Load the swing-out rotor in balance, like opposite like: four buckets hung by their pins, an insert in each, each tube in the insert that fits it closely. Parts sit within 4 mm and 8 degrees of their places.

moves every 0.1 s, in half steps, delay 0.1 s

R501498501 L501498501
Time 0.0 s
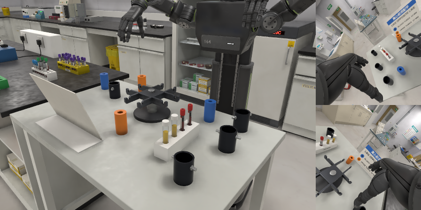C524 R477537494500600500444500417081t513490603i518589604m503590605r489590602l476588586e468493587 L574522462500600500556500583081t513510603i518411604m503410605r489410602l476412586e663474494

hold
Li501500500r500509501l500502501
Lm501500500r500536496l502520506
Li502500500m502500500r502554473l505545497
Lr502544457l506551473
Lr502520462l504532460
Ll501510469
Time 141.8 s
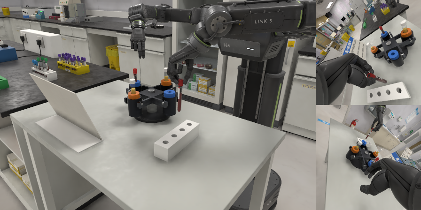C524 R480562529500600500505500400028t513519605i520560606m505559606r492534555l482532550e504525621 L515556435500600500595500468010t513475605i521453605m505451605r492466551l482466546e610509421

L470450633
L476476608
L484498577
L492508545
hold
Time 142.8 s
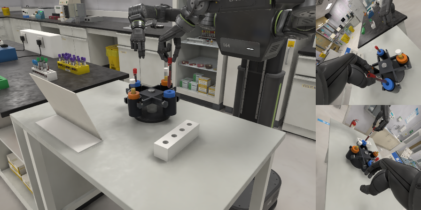C524 R480562529500600499505499400028t513519605i520560606m505559606r492534555l482532550e504525621 L509550459500600500595500468010t513474605i520453605m505451605r492466551l482466546e602501427

hold
L503506499496500500500
L503514499492500497500
L503522499
L503526499e491502503
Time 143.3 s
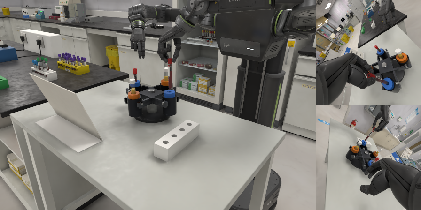C524 R480562529500600499505499400028t513519605i520560606m505559606r492534555l482532550e504525621 L509551459501600498595499468010t513475604i520453605m505451605r492466551l482466546e601501427

L503532499e492506502
L503536499
L503542499
L503544499
L503544499
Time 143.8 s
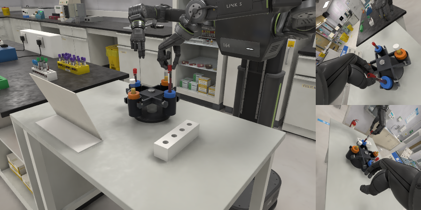C524 R480562529500600499505499400028t513519605i520560606m505559606r492534555l482532550e504525621 L509558459501600497595498468010t513475604i520453605m505452605r492466551l482466546e600503427

L504542500
L504536500
L504530500
L503522499
L503516499
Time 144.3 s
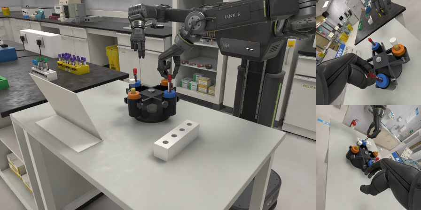C524 R480562529500600499505499400028t513519605i520560606m505559606r492534555l482532550e504525621 L509566459501600497595498468010t513475604i520453605m505452605r492466551l482466546e599507426

hold
hold
hold
hold
Lt500498500i499502500m500501500
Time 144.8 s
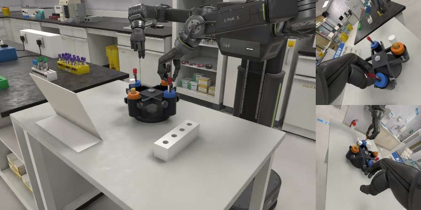C524 R480562529500600499505499400028t513519605i520560606m505559606r492534555l482532550e504525621 L509567459501600497595498468010t513475604i520453605m505452605r492466551l482466546e599507426

L503496499t500501500i500501500m500501500
Li500499500m500499500
L503492499t500501500i500498500m500498500
L504480500t500502500i500497500m500497500
L506466499t500503500i500497500m500497500
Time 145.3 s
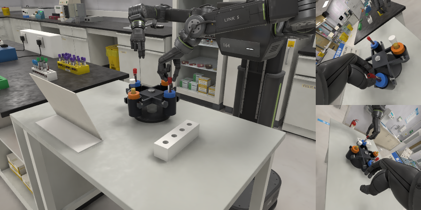C524 R480562529500600499505499400028t513519605i520560606m505559606r492534555l482532550e504525621 L509567459501600497595498468013t513476605i520452606m505450605r492466551l482466546e599507426

L518448490500498500500t500507500i500489500m500491500r500500502l500500501e520474499
L535438475500494500500t500504500l500501502
L565446451502490501500t500502500
L591466432504486500500r500500502l500501502
L609484418504484500500t500499500e623504464
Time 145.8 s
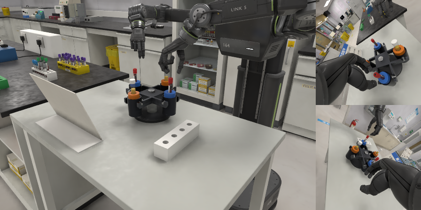C524 R480562529500600499505499400028t513519605i520560606m505559606r492534555l482532550e504525621 L515557454501600497596499471028t513482605i520441606m505441605r492466553l482467548e609503423

L617498414504484500500r500500502e629512469
L611510419504484500500l501500501
L599520428503488499500
L575526446
L550532463501496498500
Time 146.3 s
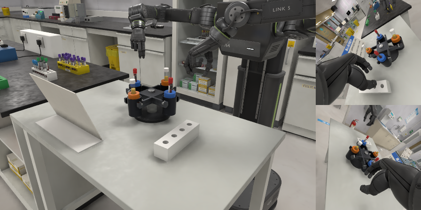C524 R480562529500600499505499400028t513519605i520560606m505559606r492534555l482532550e504525621 L535558438500600500598500481028t513481605i520440606m505441605r492466555l482467550e632507418

L529524481
hold
hold
hold
hold
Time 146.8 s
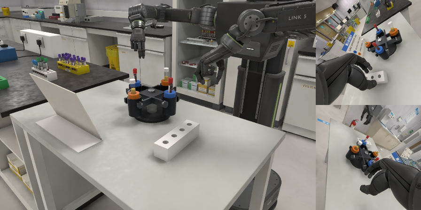C524 R480562529500600500505500400028t513519605i520560606m505559606r492534555l482532550e504525621 L540562435500600500598500482028t513481605i520440606m505441605r492466555l482467550e635509418

L502500501
hold
hold
hold
hold
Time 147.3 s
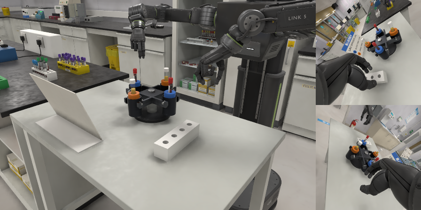C524 R480562529500600500505499400028t513519605i520560606m505559606r492534555l482532550e504525621 L540562435501600500598500482028t513481605i520440606m505441605r492466555l482467550e635509418

hold
